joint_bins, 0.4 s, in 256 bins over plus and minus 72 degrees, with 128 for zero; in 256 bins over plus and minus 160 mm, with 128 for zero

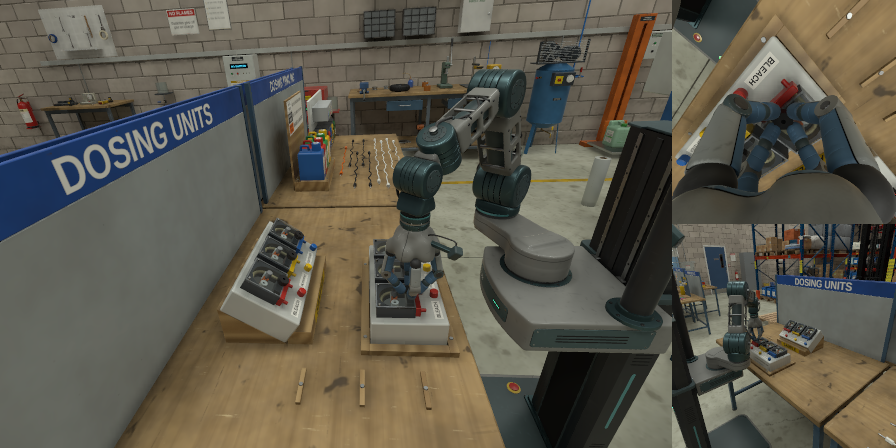R joints 71 -117 18 103 0 59 45, 378 112 128, 0 -1 -100, 100 0 0, 19, tips 0 -20 156, 19 0 157, 0 19 157, -20 0 156. Torso joints 578. Base. Camera 473 723 612, 9 -88 -46, -100 -8 -5

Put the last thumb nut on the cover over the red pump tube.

131 126 130 125 128 129 216 7 128 128 128 128 128 128 128 128 128 128 128 128 128 128 128 128
